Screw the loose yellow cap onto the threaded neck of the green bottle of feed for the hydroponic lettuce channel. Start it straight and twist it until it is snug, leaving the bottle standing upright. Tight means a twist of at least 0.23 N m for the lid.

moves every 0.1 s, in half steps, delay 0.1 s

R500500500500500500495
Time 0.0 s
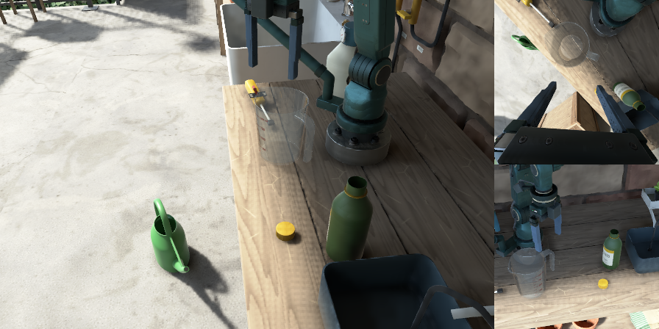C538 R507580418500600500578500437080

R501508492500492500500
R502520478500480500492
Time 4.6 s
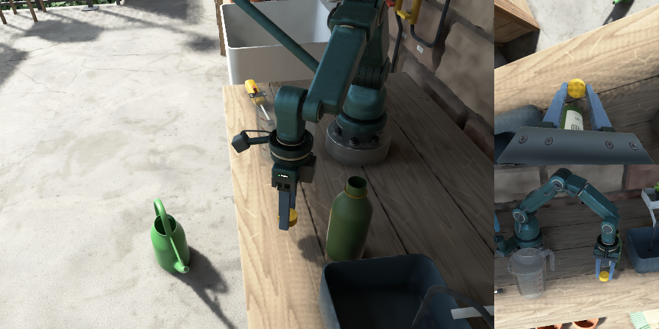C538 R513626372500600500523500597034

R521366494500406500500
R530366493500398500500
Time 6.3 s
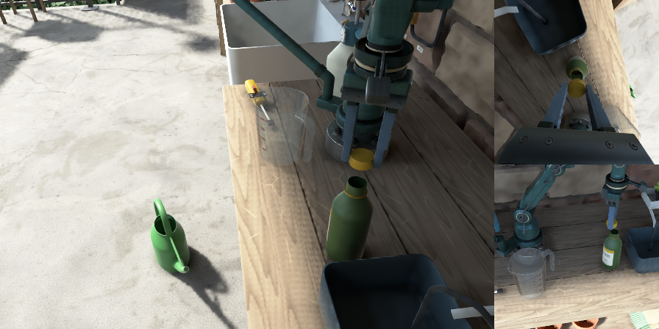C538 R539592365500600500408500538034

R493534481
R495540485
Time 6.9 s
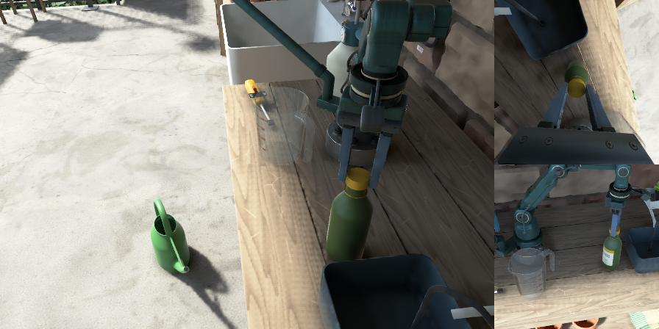C538 R538601362500600500408500538034

R500512500500526500500
R500510500500554500500
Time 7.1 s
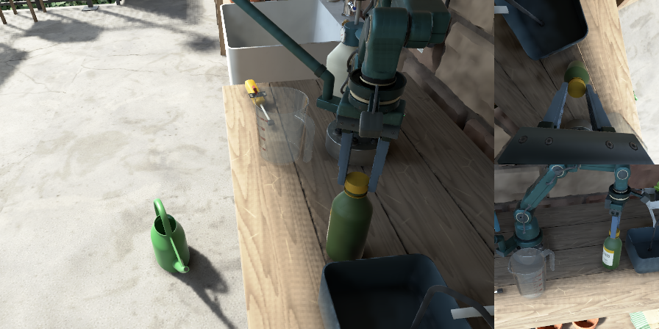C538 R538602362500600500408500539034

R500510500500586500500
R500510500500610500500
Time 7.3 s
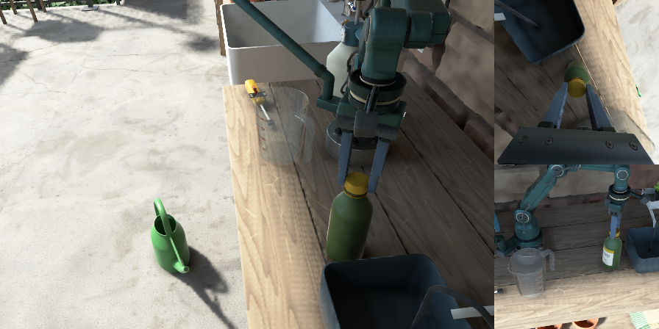C538 R538602362500600500413500549034

R500510500500624500500
R500512500500630500500
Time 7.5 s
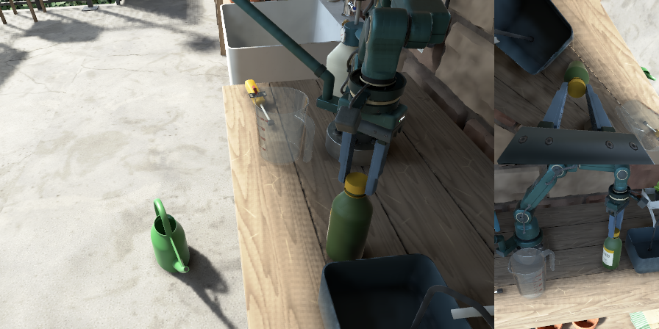C538 R538602362500600500431500572034

R500512500500632500500
R500512500500632500500
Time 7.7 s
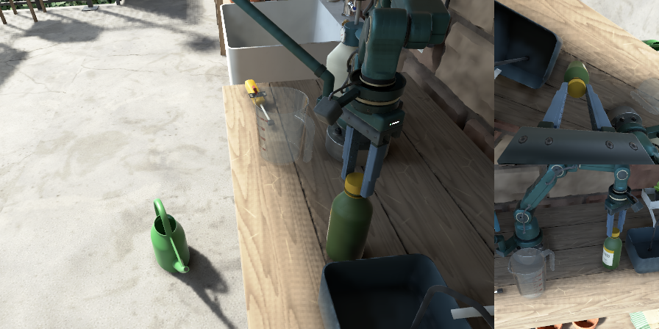C538 R537602362500600500462500593034

R500512500500632500500
R500512500500632500500
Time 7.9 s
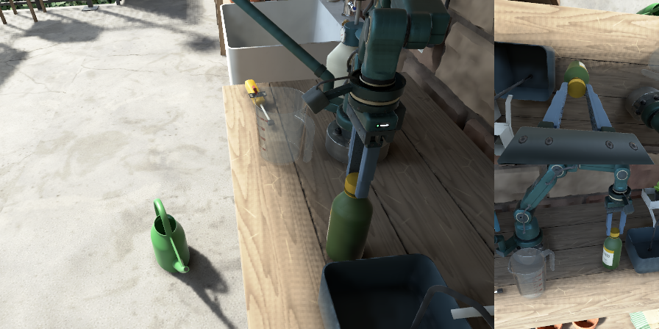C538 R537602362500600500500500600034

R500512500500632500500
R500512500500632500500
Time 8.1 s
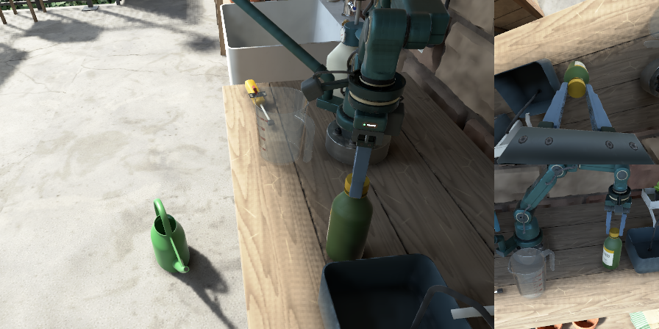C538 R537602362500600500537500593034

R500512500500632500500
R500512500500632500500
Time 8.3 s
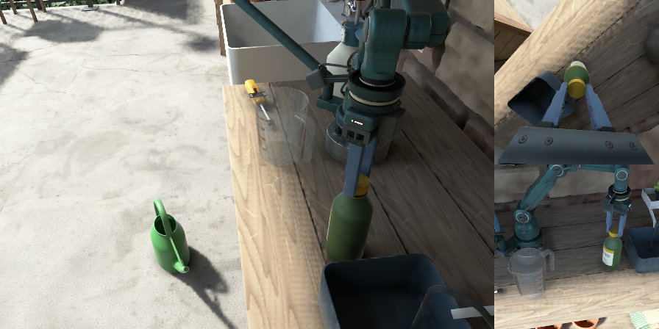C538 R538602362500600500569500572034

R500512500500632500500
R500512500500634500500
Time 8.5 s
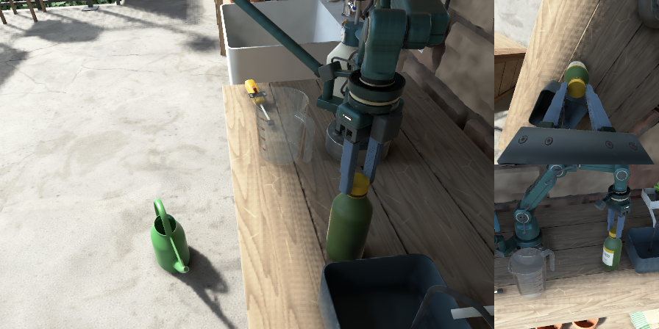C538 R538602362500600500591500541034

R500512500500634500500
R500512500502632500500
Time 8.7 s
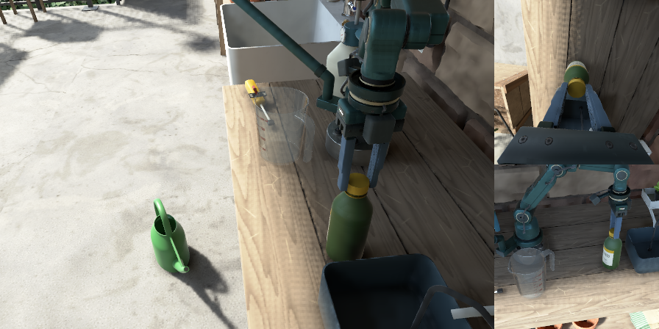C538 R538602362500600500600500504034

R500512500502632500500
R500512500500632500500
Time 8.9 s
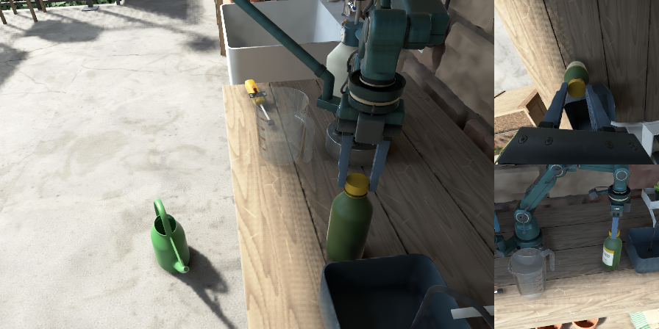C538 R538602362500600500594500466034

R500512500500632500500
R500512500500632500500
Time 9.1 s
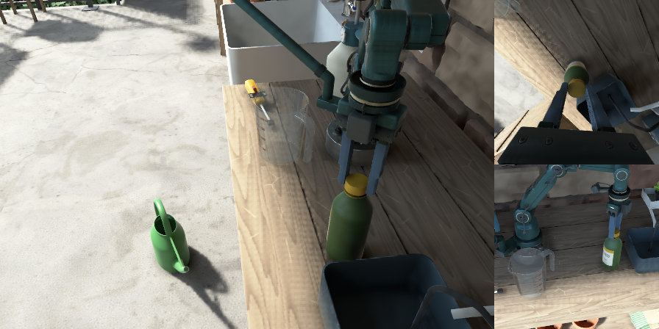C538 R538602362500600500574500433034

R500512500502632500500
R500512500502632500500
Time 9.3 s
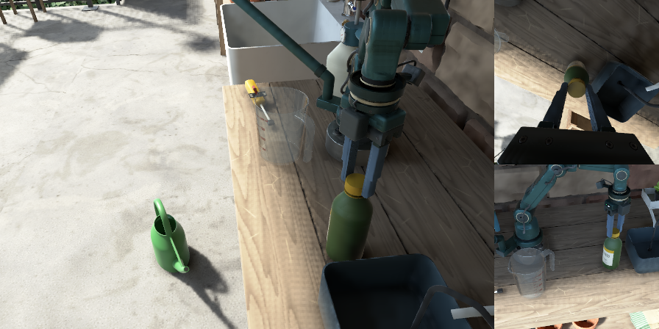C538 R538602362500600499544499410034

R500520500500634500500
R500526500500634500500
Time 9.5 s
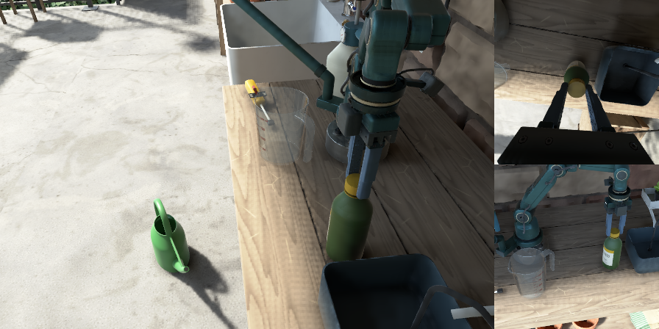C538 R538603362500600500498500400034

R500528500500626498500
R500528498500614498500
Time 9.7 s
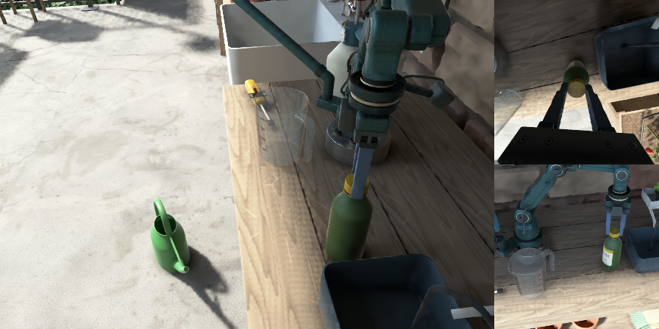C538 R538603362499600499461499408035

R500500500500476500500
hold
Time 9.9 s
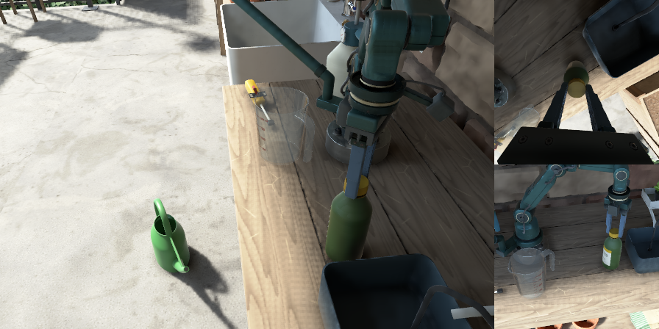C538 R537603362499600499435499424035

hold
hold
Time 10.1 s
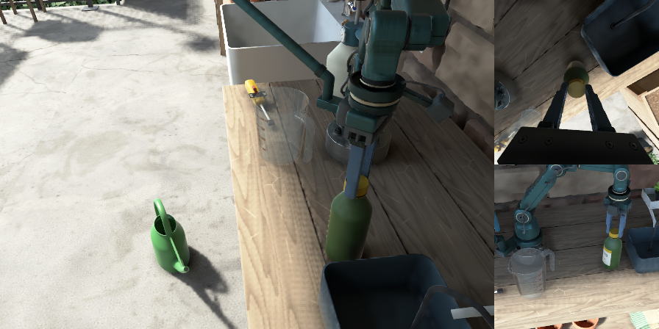C538 R537603362499600499450499414034

hold
hold
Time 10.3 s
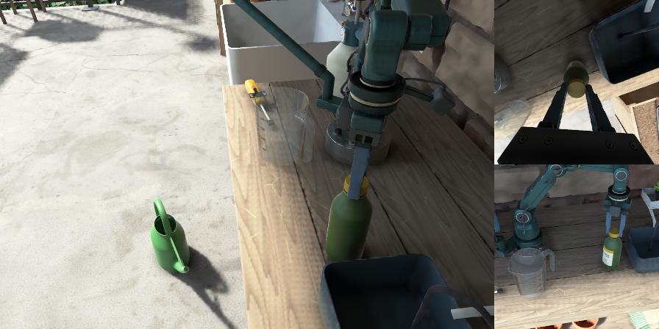C538 R538603362500600499462499408034

R500504500
R500510500502508500500
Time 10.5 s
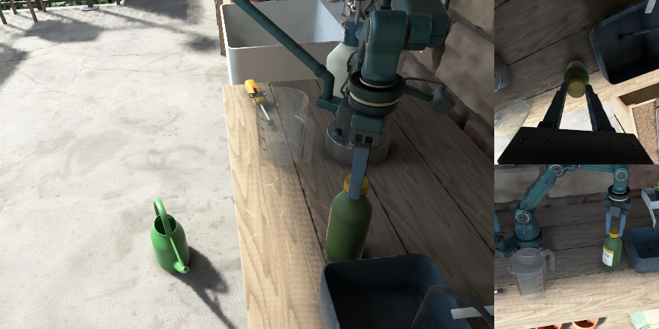C538 R538603362500600499462499407034

R500518500500544500500
R500526500500586500500
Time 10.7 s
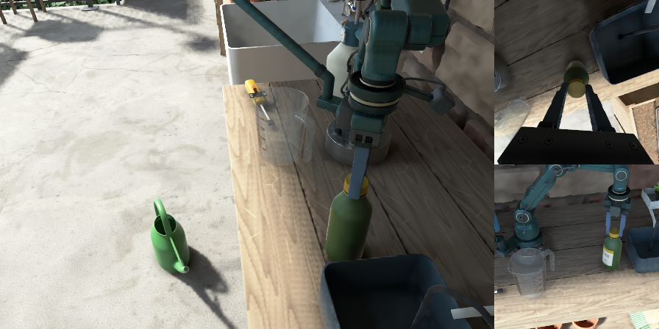C538 R538603362500600499462499408034

R500528502500610500500
R502528500500608498500
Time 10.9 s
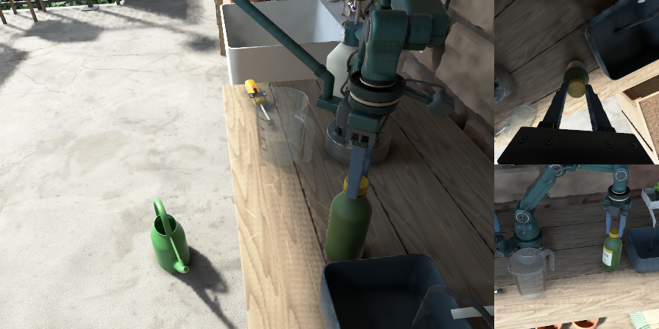C538 R537603362499600498445498417035

R502528500500586498500
R502528500503562496500
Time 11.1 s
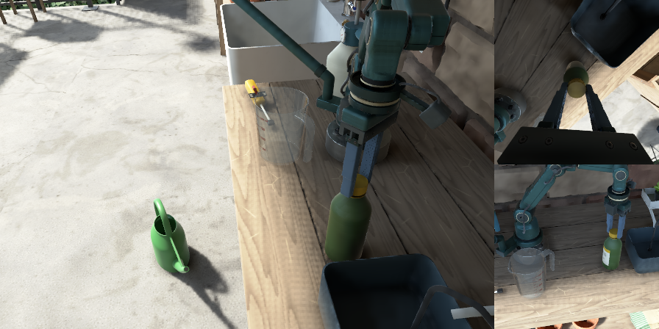C538 R537603362499600498417498444035

R502526500502538498500
R502526500502522498500
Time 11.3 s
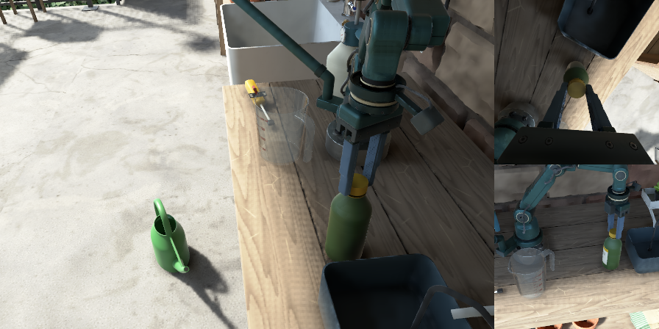C538 R537603362499600498410498456035

hold
R502526500502506498500
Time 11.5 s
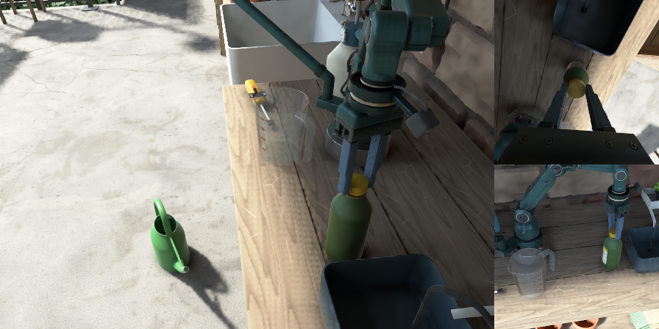C538 R537603362499600498407498462034

hold
hold
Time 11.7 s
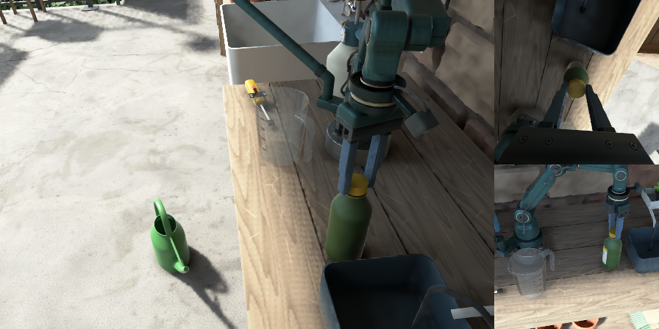C538 R537603362499600498407498464034

R502514502
R500504502502502498512
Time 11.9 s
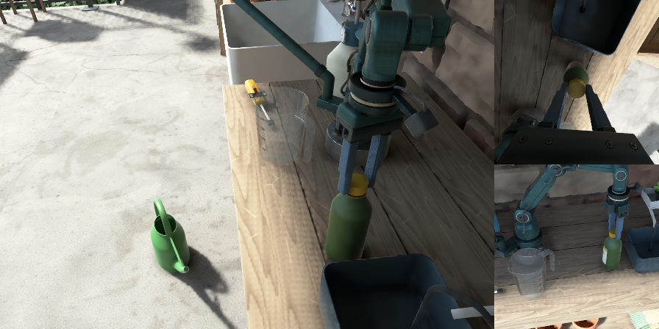C538 R537603362499600498407498464034

R500500502
hold
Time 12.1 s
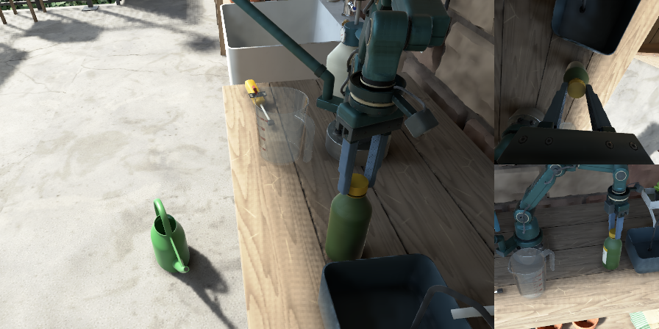C538 R537603362499600499407499464043

R500496500
R500496500
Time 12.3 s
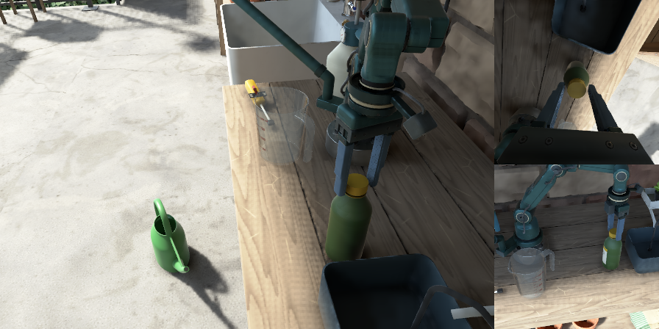C538 R537603362499600499407499464046

R500484498
R500466498500500500515
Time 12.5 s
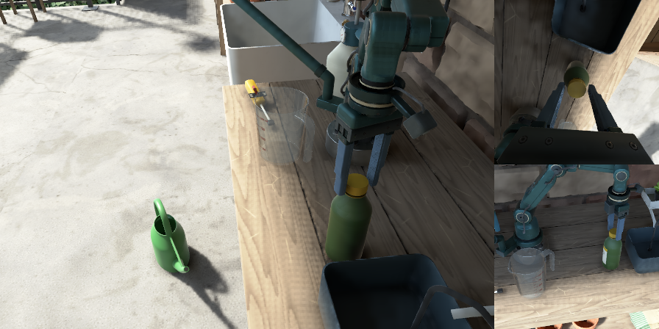C538 R537603362499600500406499465046

R500442498
R500424500500500500525
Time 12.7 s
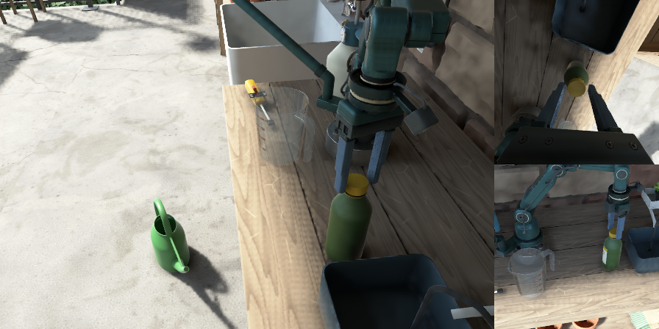C538 R537601362499600499406499465055

R500426500502500498500
R500440502
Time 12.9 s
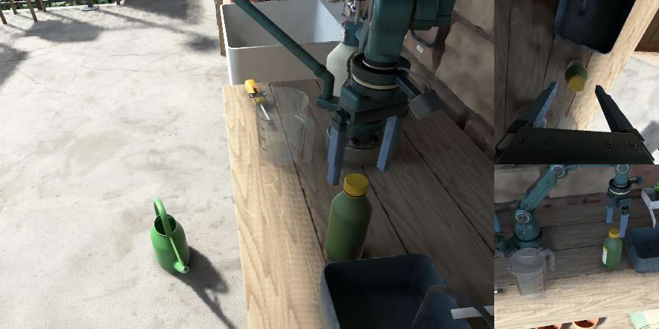C538 R537595362499600499406499465080

R502464502
hold
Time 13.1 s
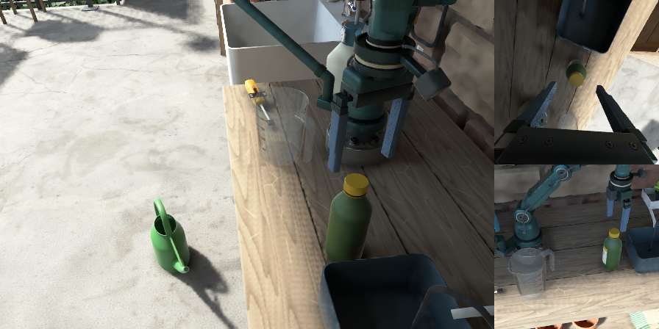C538 R537589362500600500406500465080

hold
hold
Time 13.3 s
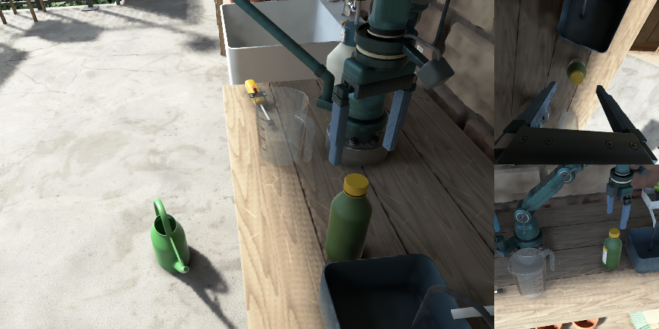C538 R537587362500600500406500465080

hold
hold
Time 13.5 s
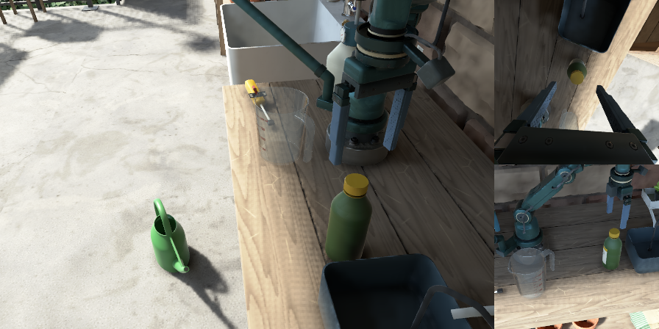C538 R538587362500600500406500465080

hold
hold
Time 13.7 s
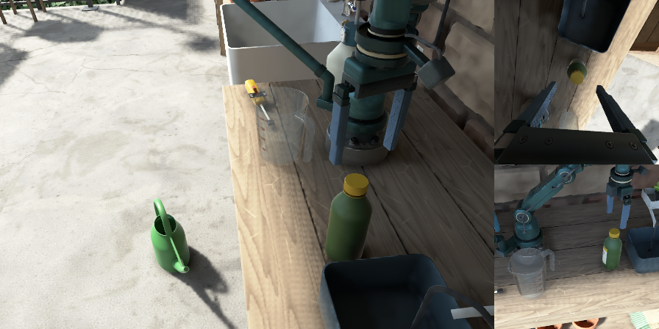C538 R538587362500600501406500465080

hold
hold
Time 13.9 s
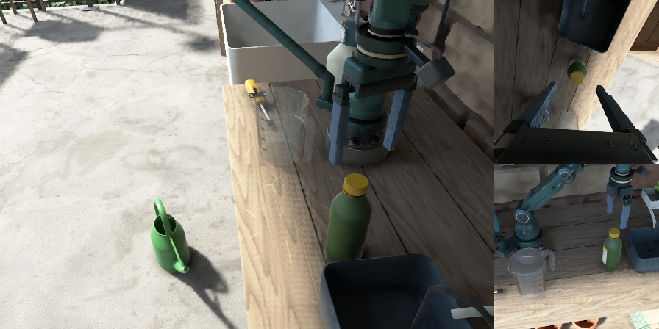C538 R538587362500600501406500465080

hold
hold
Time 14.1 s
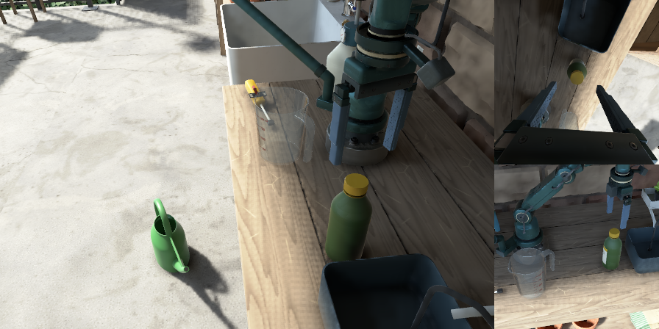C538 R538587362500600500406500465080

done
